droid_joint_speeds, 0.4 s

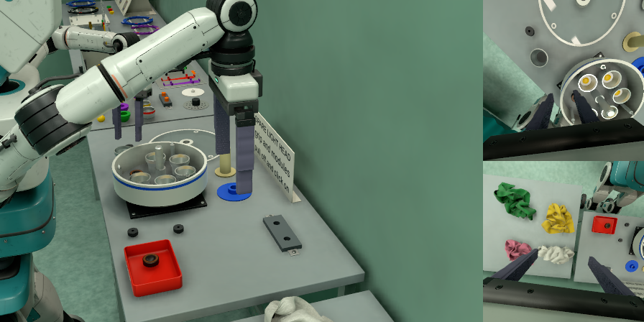R joints 145 43 -126 57 -61 115 -172, 462 -423 403, 0 0 -100, 0 100 0, 128. L joints 115 75 -106 122 -71 91 109, 342 293 143, -8 -14 -99, 88 -47 -1, 50. Torso joints 363. Camera 246 -1251 866, 24 85 -47, 96 -27 0

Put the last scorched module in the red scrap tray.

[0.00, 0.00, 0.00, 0.00, 0.00, 0.00, 0.00, 0.00, -0.24, -0.38, 0.03, -0.03, 0.06, -0.36, 0.26, 0.61, 0.000]
